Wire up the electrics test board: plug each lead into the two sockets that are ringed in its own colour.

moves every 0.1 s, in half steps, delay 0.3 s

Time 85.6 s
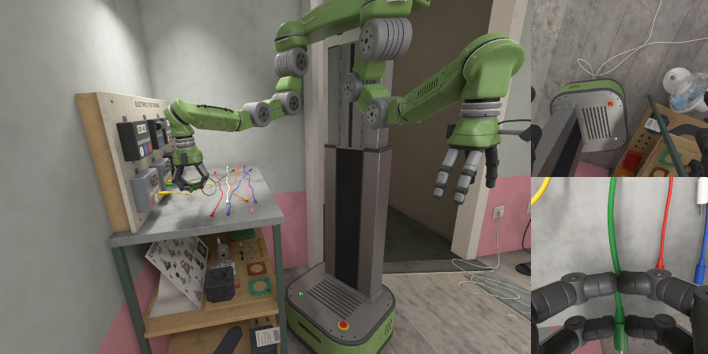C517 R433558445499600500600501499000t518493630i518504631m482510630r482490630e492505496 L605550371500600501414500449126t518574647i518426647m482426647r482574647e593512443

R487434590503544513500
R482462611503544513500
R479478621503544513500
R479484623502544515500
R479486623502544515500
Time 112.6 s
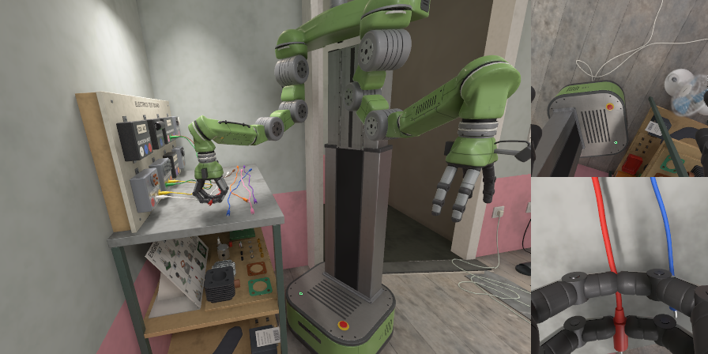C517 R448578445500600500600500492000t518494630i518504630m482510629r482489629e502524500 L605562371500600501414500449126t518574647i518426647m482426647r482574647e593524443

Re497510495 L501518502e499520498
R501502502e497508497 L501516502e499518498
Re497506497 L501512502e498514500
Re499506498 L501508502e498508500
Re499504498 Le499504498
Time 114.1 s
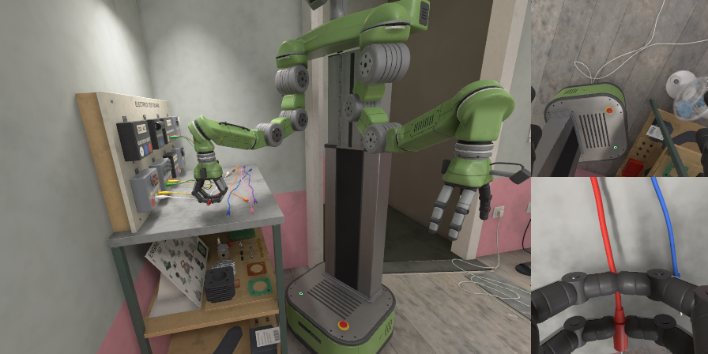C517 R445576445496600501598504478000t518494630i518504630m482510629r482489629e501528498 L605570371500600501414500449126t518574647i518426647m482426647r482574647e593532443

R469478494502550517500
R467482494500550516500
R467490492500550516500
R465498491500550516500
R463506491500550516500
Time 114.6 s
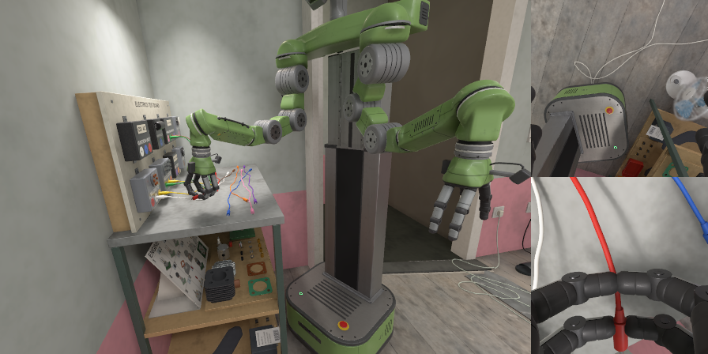C517 R437571443484599506579516441000t518494630i518504630m482510629r482489629e498524494 L605570371500600501414500449126t518574647i518426647m482426647r482574647e593532443

R463514491500550516500
R463516491502548517500
R465516491500544515500
R467514492499536512500i500473477
R469512494500524508500t500519485
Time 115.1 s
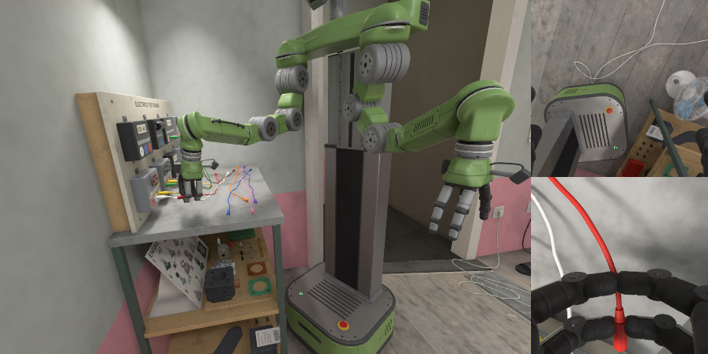C517 R425573440474595518535527410000t518494630i518504630m482510629r482489629e493519486 L605570371500600501414500449126t518574647i518426647m482426647r482574647e593532443

R474508496499514506500
hold
hold
R501498502
hold
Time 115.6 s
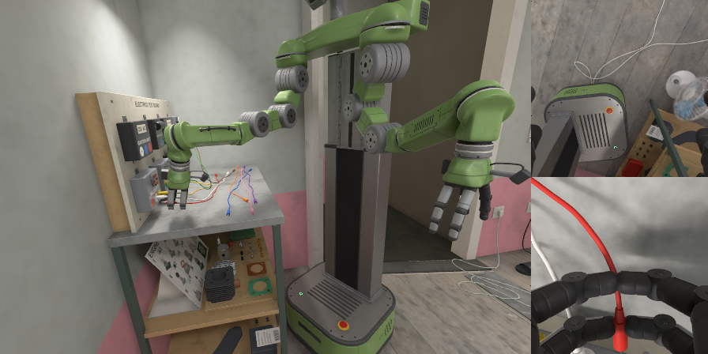C517 R418576438472593524514528405000t518493631i518505630m482510629r482489629e487515481 L604570371500600501414500449126t518574647i518426647m482426647r482574647e593532443

hold
hold
R488498499
R476494496500502500500i500473476
R478492496
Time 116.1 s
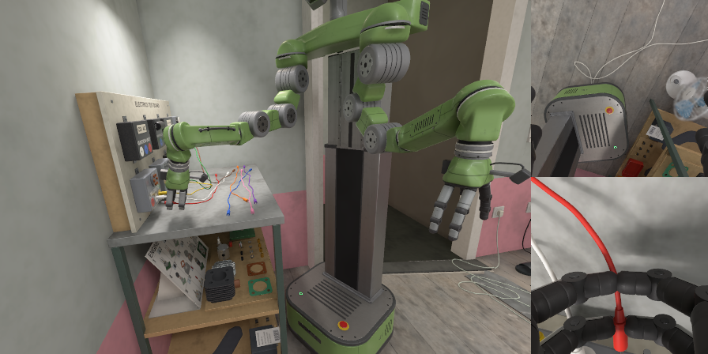C517 R418576438472593524514528405000t518493631i518505631m482510629r482489629e487516481 L605570371500600501414500449126t518574647i518426647m482426647r482574647e593532443

R486494498500500500500r500527480
R491496502
R494496500
R494498500
R494498500m500473480
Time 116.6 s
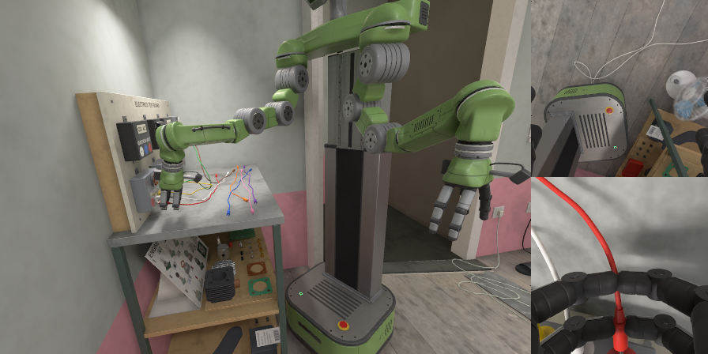C517 R413575437472593524513529405000t518493631i518505631m482510629r482489629e483512478 L604570371500600501414500449126t518574647i518426647m482426647r482574647e593532443

R493498502
R492496500
R490492499
R486488497
R483484496
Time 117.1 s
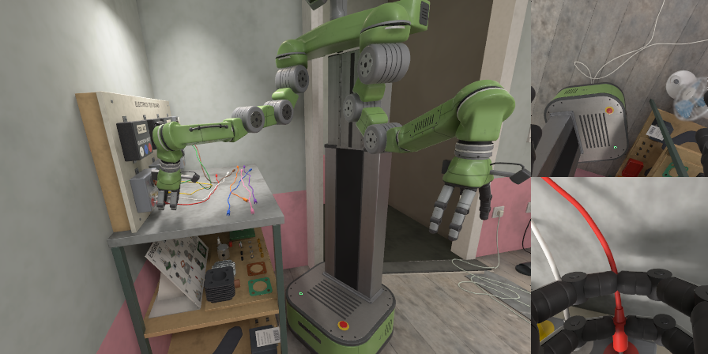C517 R412575437472593524514529405000t518493631i518505631m482510629r482489629e482510477 L605570371500600501414500449126t518574647i518426647m482426647r482574647e593532443

R481480495
R479482495
R476484496
R476488496
R476488496
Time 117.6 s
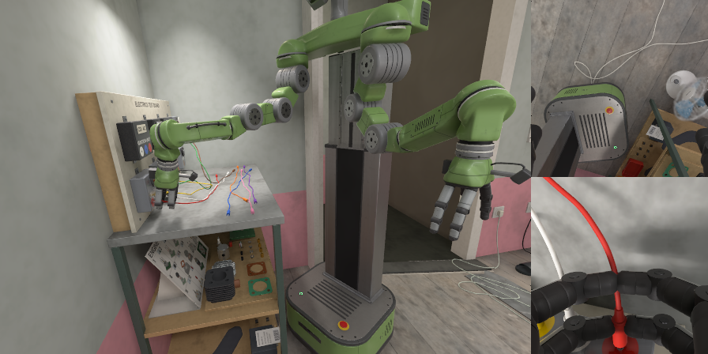C517 R410573435472593524514529405000t518493631i518505631m482510630r482489630e480507476 L605570371500600501414500449126t518574647i518426647m482426647r482574647e593532443

hold
hold
R480490497r500528478
hold
R482490497r500528479
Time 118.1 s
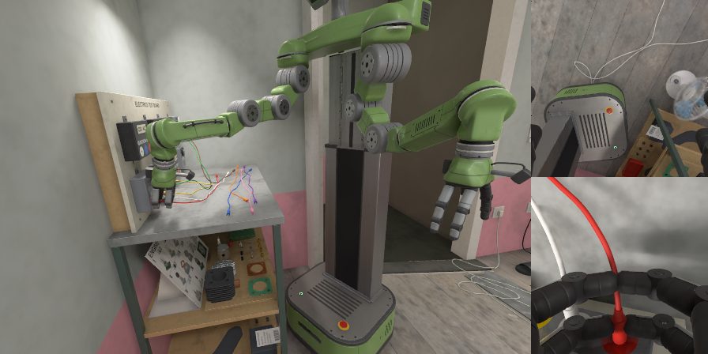C517 R409573435473593525514529405000t518493631i518505631m482510630r482489630e478505475 L605570372499600500414500449126t518574647i518426647m482426647r482574647e593532443

R492494500t500512490i500481485m500481486r500520486
R500500502t500498498i500500496m500497496r500505496
R501500502t500488500i500514500m500509500r500492500
Rt500486501i500516500m500511501r500490501
Rt500488501i500515501m500512502r500490501
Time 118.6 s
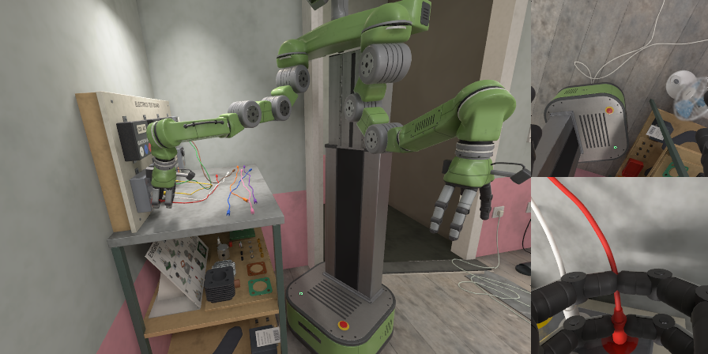C517 R409573435472593524513529405000t518492630i518506631m482510630r482488630e480507476 L605570371500600501414500449126t518574647i518426647m482426647r482574647e593532443

R505496503t500496500i500506501m500505501r500495501
R514486502i500501500r500499500
R525478500t500501500r500501500
R541472502t500501500
R556468506
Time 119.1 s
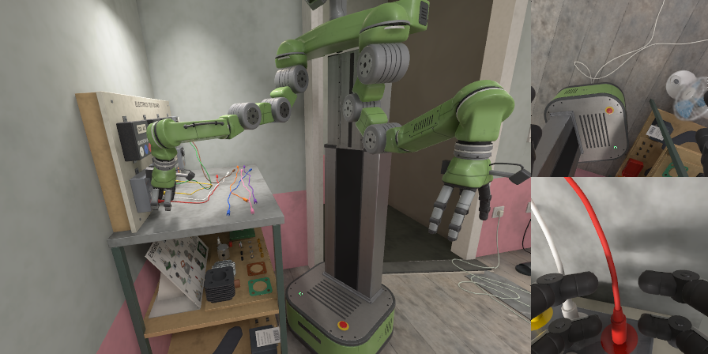C517 R410572435472593524513529405026t518478631i518521631m482521631r482478631e481507476 L604570371500600501414500449126t518574647i518426647m482426647r482574647e593532443

R568470509
R571474514e545522520
R565476512
R553482511
R530490505
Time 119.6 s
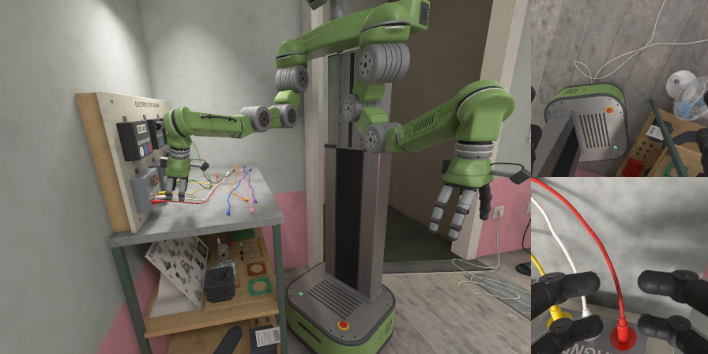C517 R427564437471593523514528405025t518479631i518521631m482521631r482479631e492512481 L605570371500600501414500449126t518574647i518426647m482426647r482574647e593532443

R510496502
hold
hold
R501500502 L501498502
L501494502
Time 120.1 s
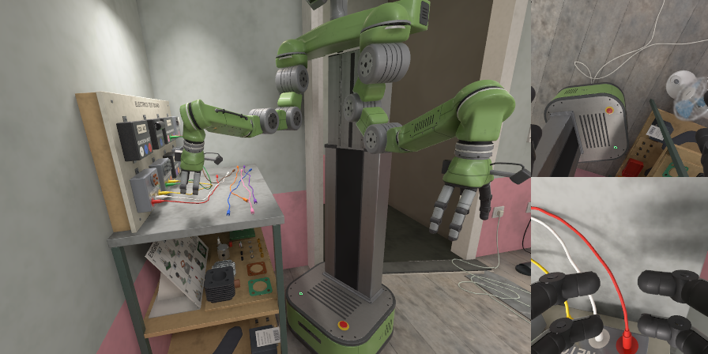C517 R432562437472593524513529405025t518479631i518521631m482521631r482479631e496513483 L605570371500600501414500449126t518574647i518426647m482426647r482574647e593532443

R501500502e499496498 L501488502e500490498
Re498490500 L501482502e500482500
Re500486500 L501476502e500476500
R501502504e500484500 L499470504e500472500
Re500484500 L499466504e500468500
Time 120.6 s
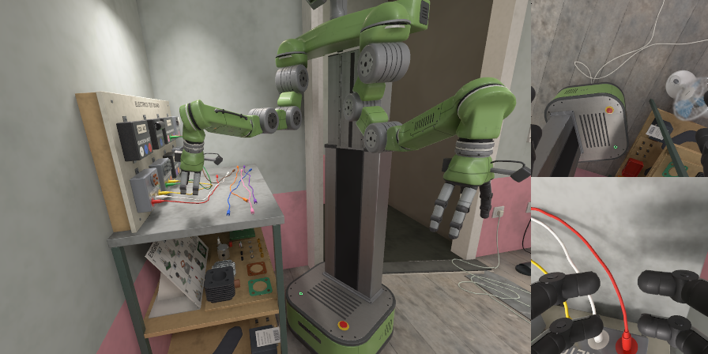C517 R432562437472593524513529405025t518479631i518521631m482521631r482479631e496512483 L605568371500600500414500449126t518574647i518426647m482426647r482574647e593529443

Re500484500 L501462502e500466498
Re500484500 L501462502e500466498
Re500482500 L501466502e500468500
Re500482500 L500470502e500470500
Re500484500 L500470502e500472500
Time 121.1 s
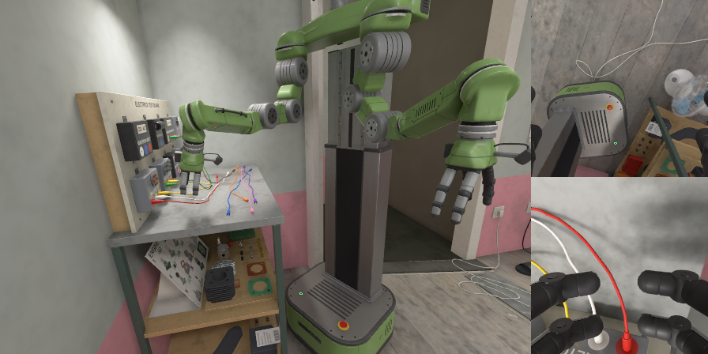C517 R432562437472593524513529405025t518479631i518521631m482521631r482479631e496508484 L605559371500600500414500449126t518574647i518426647m482426647r482574647e593521443

Re500484500 L501474502e500476500
Re500484500 L501476502e500478500
R501498502e498486500 L501478502e500480500
Re498488500 L500478502e500482500
Re498490500 L500482502e500484500
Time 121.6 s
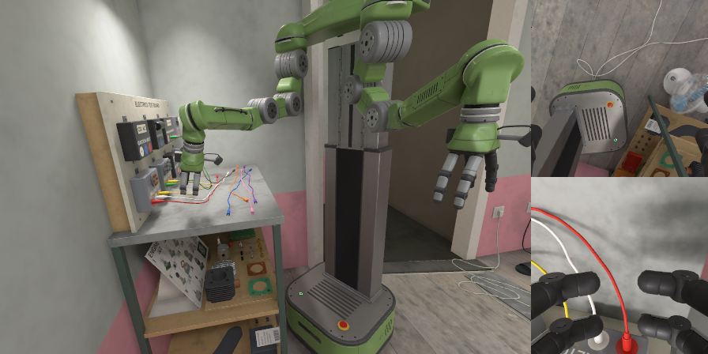C517 R432562437472593524513529405025t518479631i518521631m482521631r482479631e496503484 L605552371500600501414500449126t518574647i518426647m482426647r482574647e593513443

Re498490500 L501486502e500486500
Re498490500 L501486502e500488500
Re498492500 L501486502e500488500
R500496502e498492500 L501488502e500490500
Re499492498 L501492504e500494500
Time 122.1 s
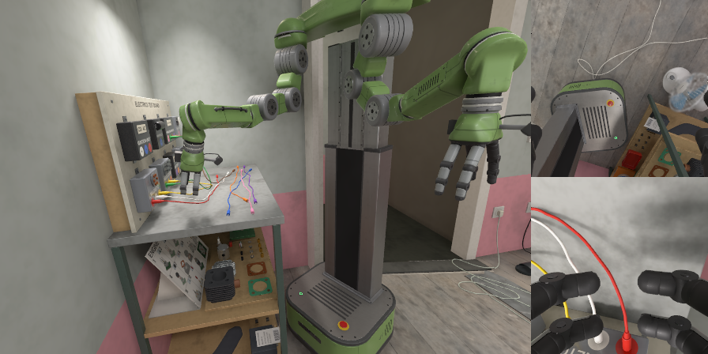C517 R432562437472593524513529405025t518479631i518521631m482521631r482479631e496500484 L605547371500600501414500449126t518574647i518426647m482426647r482574647e593509443

Re498494500 Le500496500
R501498502e500496500 L500498502e500498500
Re499496498 L500498502
hold
hold
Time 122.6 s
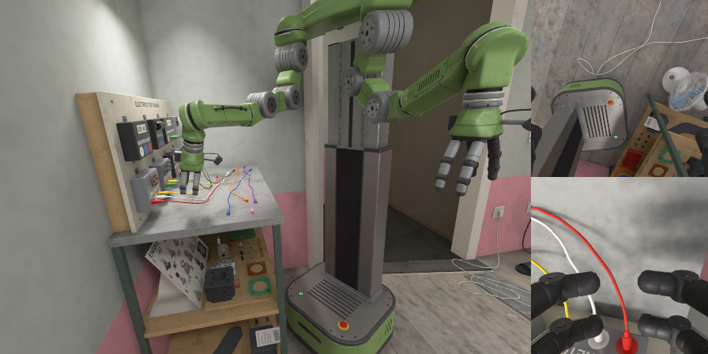C517 R432562437472593524513529405025t518479631i518521631m482521631r482479631e496499484 L605546371500600501414500449126t518574647i518426647m482426647r482574647e593507443

R511482528498510500500
R523464553494520499500
R533452574492526500500
R537444588492532500500
R537444598492536498500
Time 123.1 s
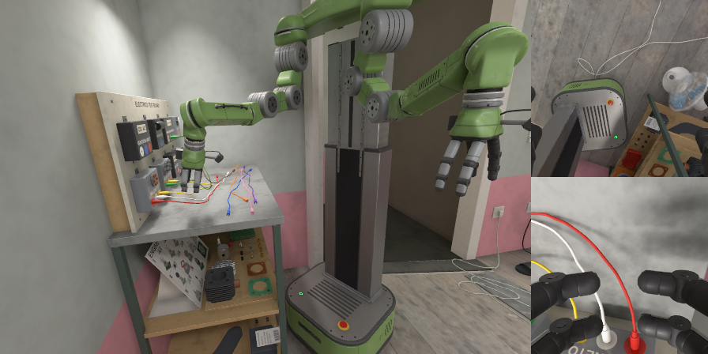C517 R435557444474594524505526403025t518479631i518521631m482521631r482479631e499499488 L605546371500600501414500449126t518574647i518426647m482426647r482574647e593507443

R531450603493536496500e533494566
R516472607493536496500e527510563
R501494616492538498500e522524559 Le500500500
R492506620492538498500
R490508619490536498500
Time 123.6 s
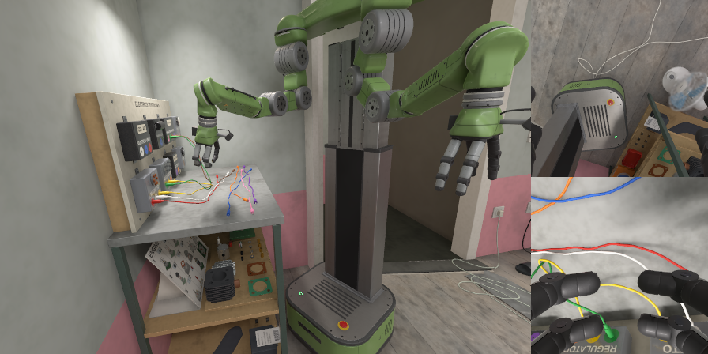C517 R443546468482596522477518404025t518479631i518521631m482521631r482479631e508500507 L605546371500600501414500449126t518574647i518426647m482426647r482574647e593507443

R492510620490536498500
R492510620492536498500
R492508620492534498500
R491508617492534500500
R489510617494536500500
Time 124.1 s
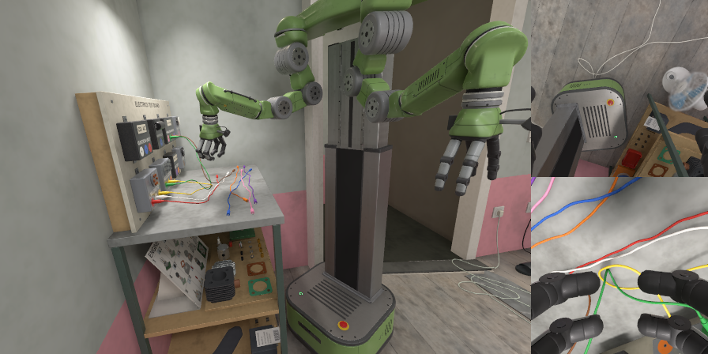C517 R440549500490598517446510416025t518479631i518521631m482521631r482479631e514503521 L605546371500600501414500449126t518574647i518426647m482426647r482574647e593507443

R489510617494536499500
R489510617492534498500
R487516614492534500500
R482540601492534500500
R474564584492536500500
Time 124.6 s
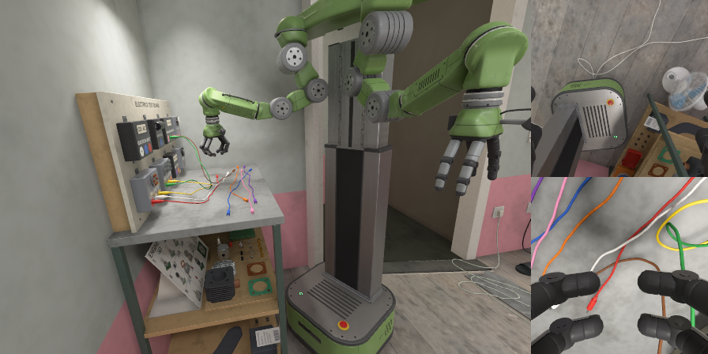C517 R437552534497599510420504440025t518479631i518521631m482521631r482479631e515504528 L605546371500600501414500449126t518574647i518426647m482426647r482574647e593507443

R470582569492536500500
R471590557494532500500
R477588542496526501500
R482582529496520501500
R492570515498512501500
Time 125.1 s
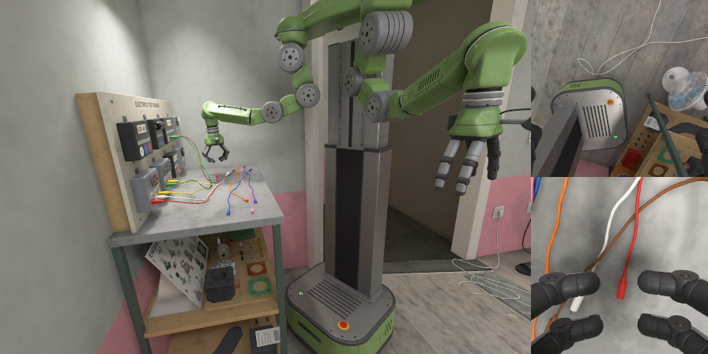C517 R431569553500600503406501465025t518479631i518521631m482521631r482479631e506508534 L604546371500600501414500449126t518574647i518426647m482426647r482574647e593507443

R499556506500506502500
R500540500
R500526498
R500514498
hold
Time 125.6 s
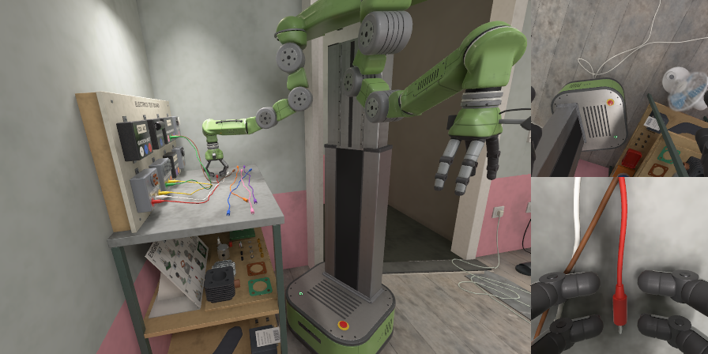C517 R428587557501600500403501476025t518479631i518521631m482521631r482479631e501513537 L604546371500600500414500449126t518574647i518426647m482426647r482574647e593507443

hold
R502500500
R502500499t500503500i500497500m500497500r500503500
R504502491t500505500i500495500m500495500r500505500
R506502483i500495500m500495500r500505500
R505502487t500504500i500495500m500495500r500505500
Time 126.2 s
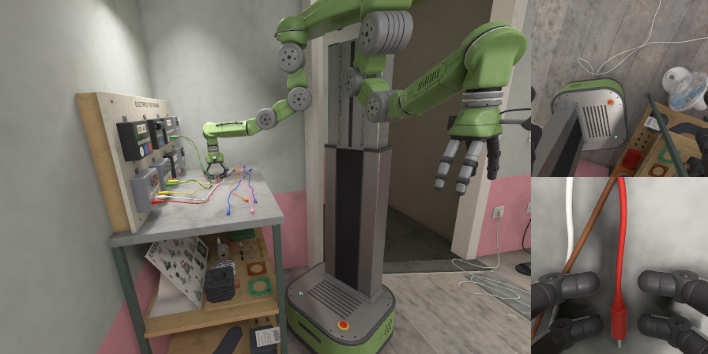C517 R428588556500600500403500476024t518480631i518520631m482520631r482480631e501514536 L605546371500600500414500449126t518574647i518426647m482426647r482574647e593507443

Rt500503500i500495500m500495500r500505500
Rt500503500i500495500m500495500r500505500
Rt500503500i500495500m500495500r500505500
Rt500504500i500495500m500500499r500500499
Rt500504500i500495500
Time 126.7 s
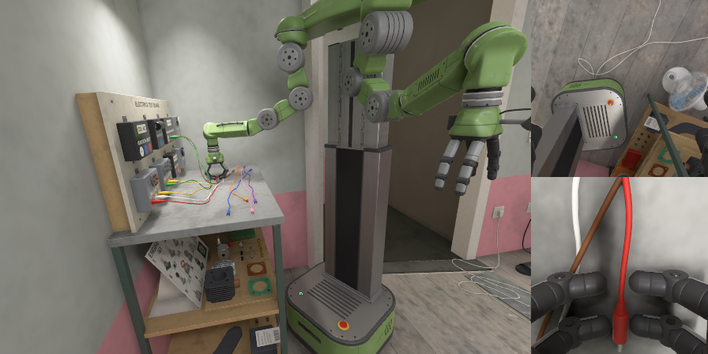C517 R429588554500600500403500476012t518485631i518513631m482514631r482487631e503514535 L605546371500600500414500449126t518574647i518426647m482426647r482574647e593507443

Rt500504500i500495500m500501500r500500499
Rt500504500i500495500
Rt500504500i500495500
Rt500505500i500494500
Rt500501499i500498499m500499499
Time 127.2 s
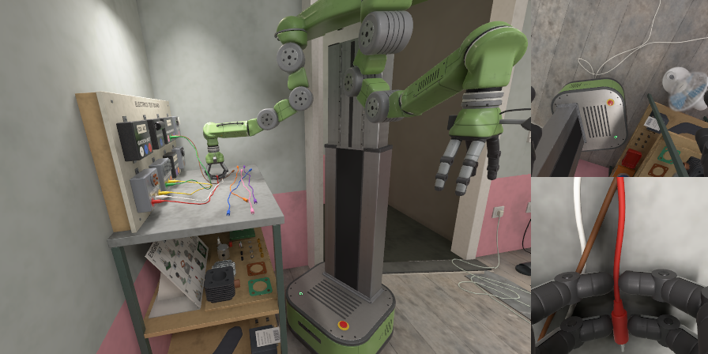C517 R429588554500600500403500476001t518490631i518507631m482514631r482487630e503514535 L605546371500600500414500449126t518574647i518426647m482426647r482574647e593507443

Rt500508494i500487491m500487493r500511494
Rt500515488i500478482m500477485r500521486
Rt500520485i500472475m500473480r500527480
Ri500473476
Ri500474478
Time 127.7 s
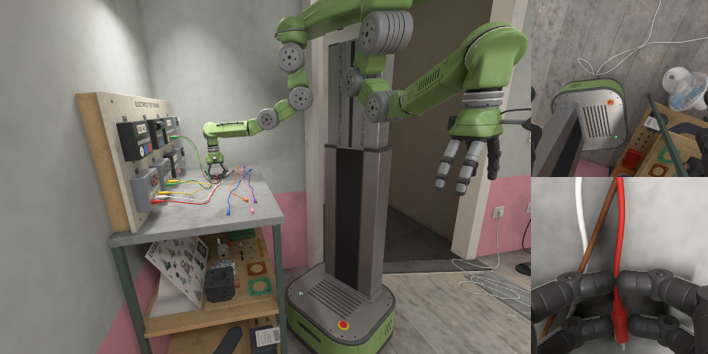C517 R429589554500600500403500476000t518491630i518505630m482510629r482489629e503514535 L605546371500600500414500449126t518574647i518426647m482426647r482574647e593507443

hold
hold
hold
hold
R500496500
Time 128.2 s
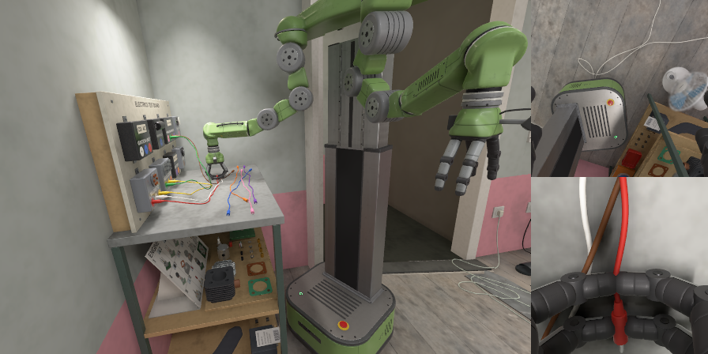C517 R429589554500600500403500476000t518493629i518503630m482510629r482489629e503514535 L605546371500600500414500449126t518574647i518426647m482426647r482574647e593507443

R500490500
R502478500
R501466502
R501458502
R502456500
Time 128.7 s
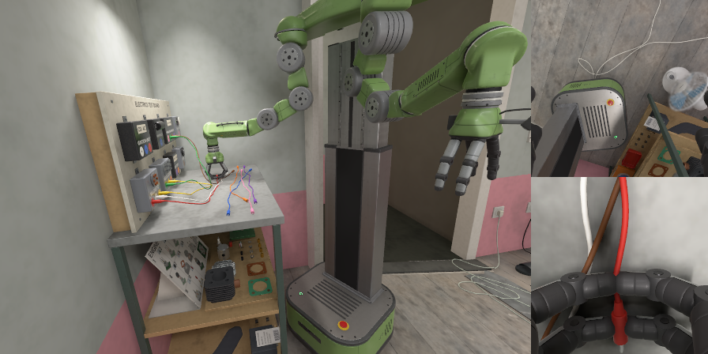C517 R429587554500600500403500475000t518493630i518504630m482510629r482489629e503514535 L604546371500600500414500449126t518574647i518426647m482426647r482574647e593507443

R502470500
R502488500
hold
hold
hold
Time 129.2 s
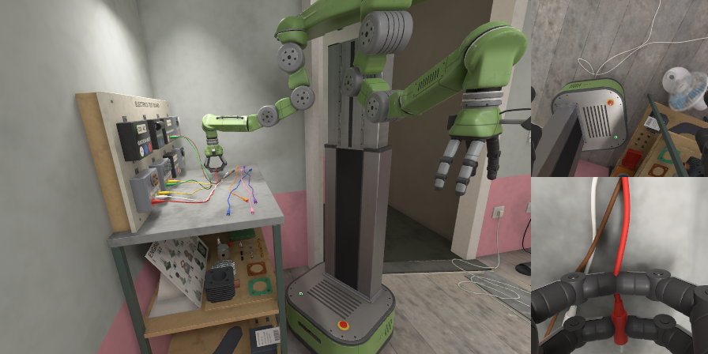C517 R429578554500600500403500476000t518493630i518504630m482510629r482489629e504511535 L605546371500600500414500449126t518574647i518426647m482426647r482574647e593507443

hold
hold
R504500499
hold
hold
hold
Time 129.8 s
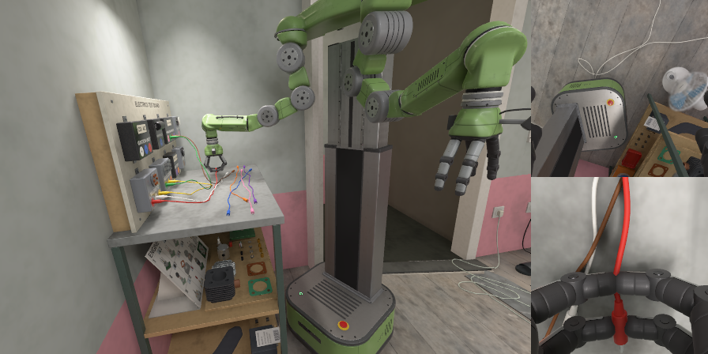C517 R429578554500600500403500476000t518493630i518504630m482510629r482489629e504511535 L604546371500600500414500449126t518574647i518426647m482426647r482574647e593507443

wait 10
R503472486501490502500
R507442471501480502500
R513416458503470505500
R515404450503464505500
R516396444503460505500e520488485 Le500498500
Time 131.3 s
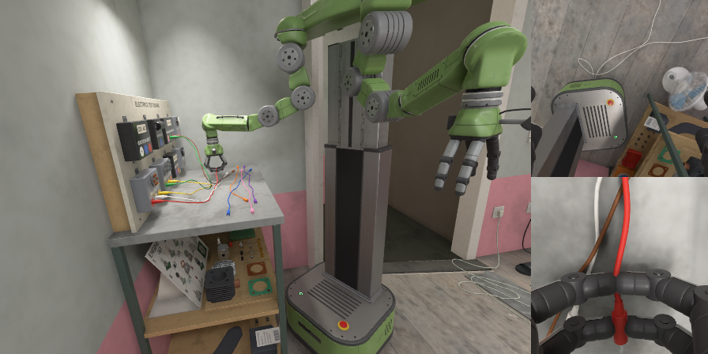C517 R429573551499600501405499468000t518493630i518504630m482510629r482489629e506509534 L604545372500600500414500449126t518574647i518426647m482426647r482574647e593507443

R514398437505458505500
R511418418505456505500
R508442397503454505500
R505460384503454505500
R504468381503456505500
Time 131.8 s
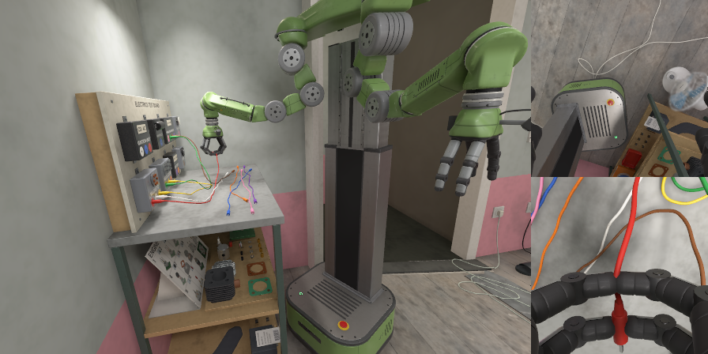C517 R432549536492600504421496439000t518493630i518504630m482510629r482489629e512504529 L605546371500600501414500449126t518574647i518426647m482426647r482574647e593507443

R504472381503456505500
R504470379503456505500
R504470379502456507500
R504470381502456507500
R501472383502458507500
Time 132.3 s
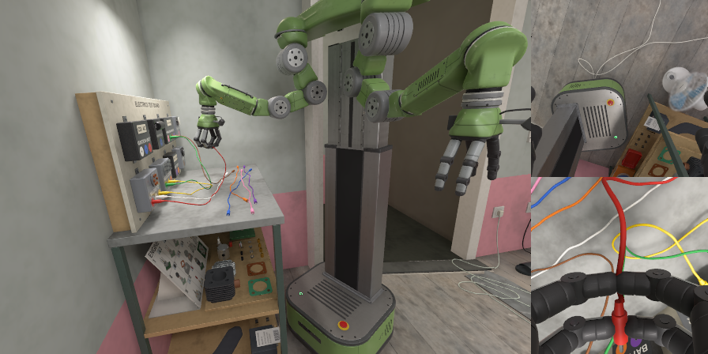C517 R433539505485599504453496412000t518493630i518504630m482510629r482489629e512501522 L605546371500600501414500449126t518574647i518426647m482426647r482574647e593507443

R492474385502456507500
R469484397502456507500
R442496413503460505500
R430504435501470504500
R434508452499482504500
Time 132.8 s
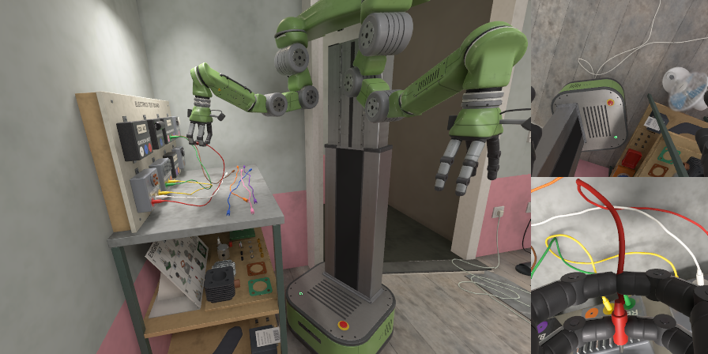C517 R432531472479598500493499400000t518493630i518504630m482510629r482489629e504498510 L605546371500600500414500449126t518574647i518426647m482426647r482574647e593507443

R446508470499490504500
R459504483
R476502496
hold
hold
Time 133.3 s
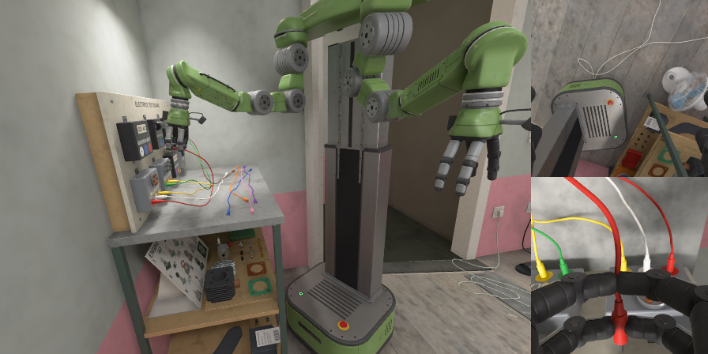C517 R416533457477597498513501401000t518493630i518504630m482510629r482489629e490495500 L604546371500600501414500449126t518574647i518426647m482426647r482574647e593507443

hold
hold
hold
R500500502
hold
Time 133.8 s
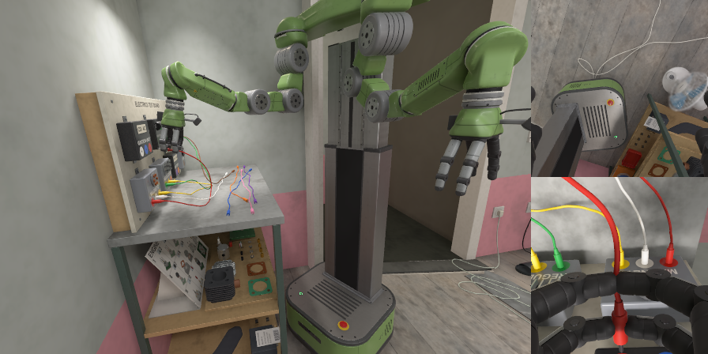C517 R414533456476597497513500401000t518493630i518504630m482510629r482489629e490496500 L605546371500600501414500449126t518574647i518426647m482426647r482574647e593507443

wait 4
R501500502
hold
hold
R501498502
R495496503
R484492500
R476492498
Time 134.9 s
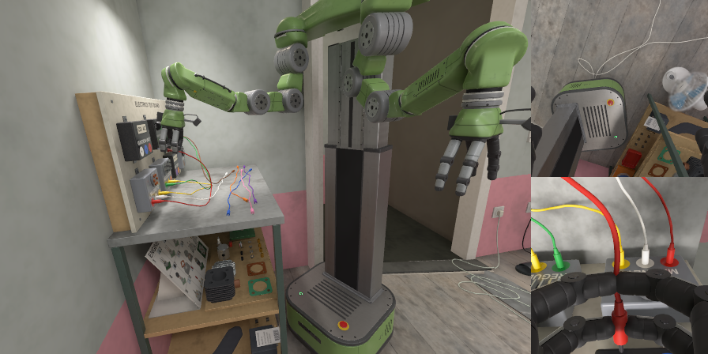C517 R414534457476597497513500401000t518493630i518504630m482510629r482489629e489496500 L605546371500600501414500449126t518574647i518426647m482426647r482574647e593507443

R480494499
R487494501
R494496500
R494496500
R494496500
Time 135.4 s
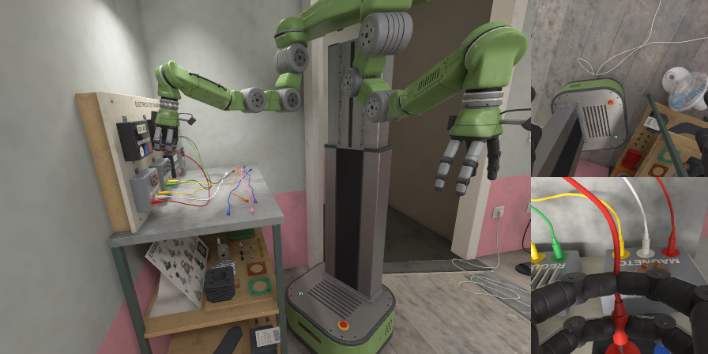C517 R409532456476597497513500401000t518493630i518504630m482510629r482489629e486493499 L604546371500600501414500449126t518574647i518426647m482426647r482574647e593507443

R496498501
R494498500
R491496502
R487492501498500500500i500473477
R485488500
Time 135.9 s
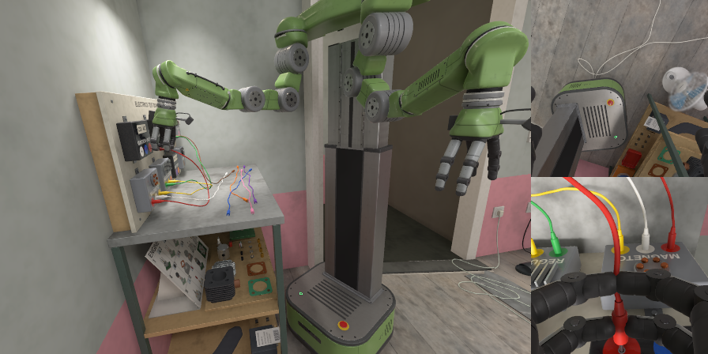C517 R407532455476597497513501401000t518493630i518504630m482510629r482489629e484493498 L605546371500600501414500449126t518574647i518426647m482426647r482574647e593507443

R484486500
R482484499m500474480
R480488499
R478488498
R480488499
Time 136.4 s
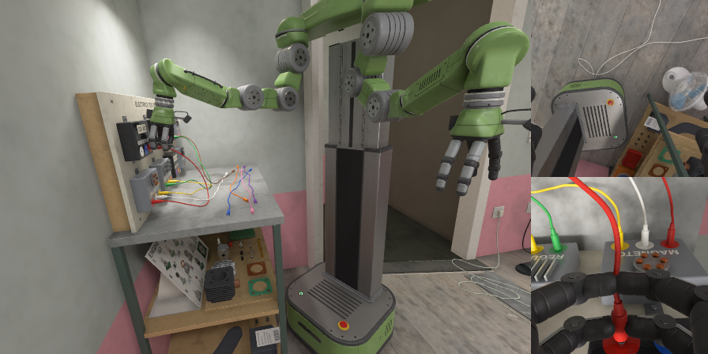C517 R406531455477597497513500401000t518493629i518503630m482511630r482489629e482491497 L605546371500600501414500449126t518574647i518426647m482426647r482574647e593507443

R480488499
hold
hold
Rr500527479
hold
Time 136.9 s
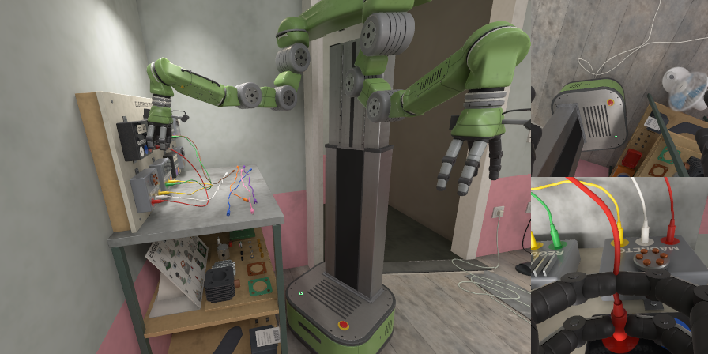C517 R404530455477597497513500401000t518493629i518503630m482510630r482489630e480489497 L606546371499600500414500449126t518574647i518426647m482426647r482574647e593507443

R485492500t500516488i500476480m500475481r500525481
R495496503t500507494i500488490m500486490r500515490
R503498503t500494500i500506499m500500498r500500498
R503500503t500489501i500514501m500507500r500493500
Rt500488503i500516502m500508501r500492501
Rt500492502i500513502m500508501r500492502
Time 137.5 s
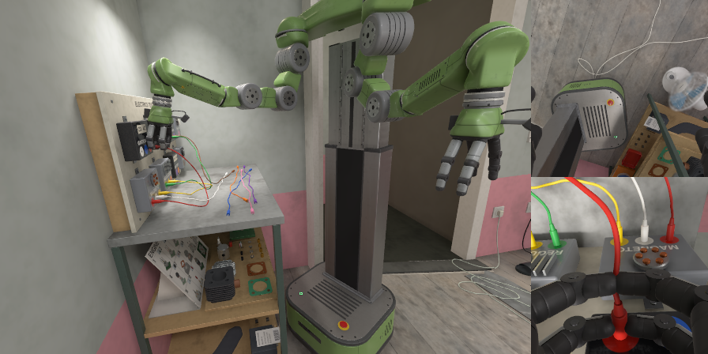C517 R405530455476597497513500401000t518492628i518504628m482511630r482489630e482490497 L604546371500600501414500449126t518574647i518426647m482426647r482574647e593507443

R507496504t500498501i500505501m500503501r500497501
R514496503i500500501r500500501
R514498503i500498500m500499500r500501500
R508500502
hold
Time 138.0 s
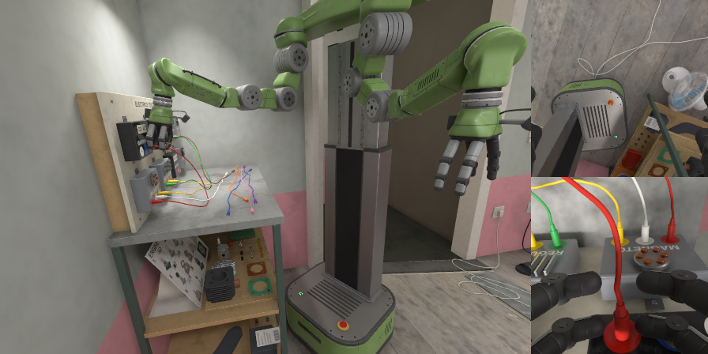C517 R406530455476597497513500401022t518481631i518519631m482519631r482481631e483491498 L605546371500600501414500449126t518574647i518426647m482426647r482574647e593507443

hold
hold
R501498502t500505500i500495500m500495500r500505500
hold
R501498502t500504499i500495500m500495500r500505500
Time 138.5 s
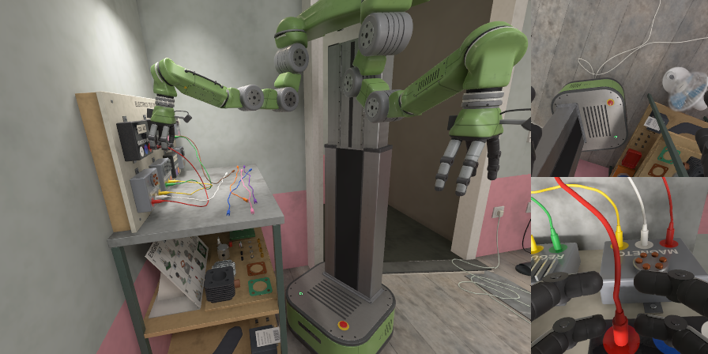C517 R406530455476597497513500401021t518481631i518518631m482518631r482482631e483491498 L604546371500600501414500449126t518574647i518426647m482426647r482574647e593507443

Rt500503500i500495500m500495500r500505500
Rt500503500i500495500m500495500r500505500
Rt500503500i500495500m500500499r500501500
Rt500504499i500495499r500500499
Rt500504500i500495500m500500499
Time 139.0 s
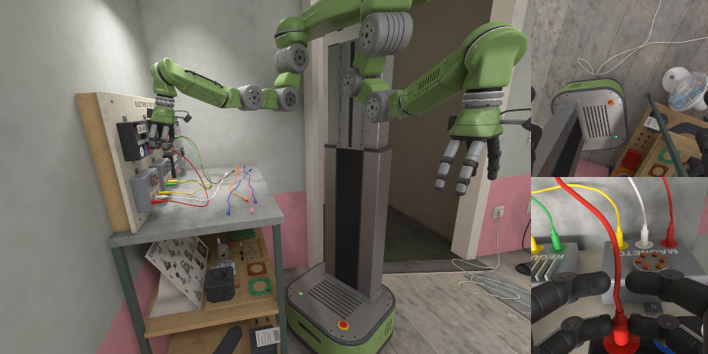C517 R406530455476597497513500401005t518488631i518510631m482512632r482488631e483491498 L605546371500600501414500449126t518574647i518426647m482426647r482574647e593507443

Rt500504500i500495500
Rt500505500i500494500
Rt500503497i500494496m500495498r500505498
Rt500511491i500483487m500484490r500516490
Rt500518485i500474477m500475482r500525482
